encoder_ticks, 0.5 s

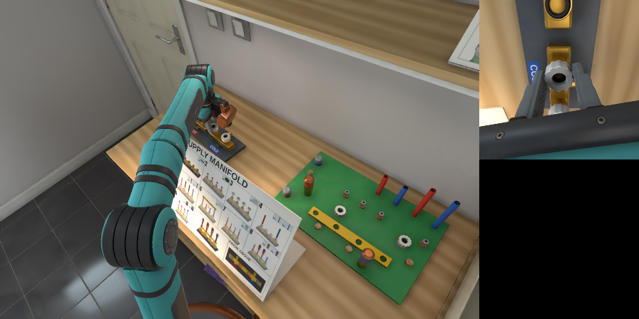R joints -44 17 81 0 81 120, 613 538 82, 1 0 -100, 97 24 1, 33. Base. Camera 269 -177 833, 32 54 -78, 76 -64 -13
1544,2241,2975,2046,2969,3417,33,0,0,2048

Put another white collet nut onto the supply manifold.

1543,2243,2975,2044,2971,3949,23,0,0,2048
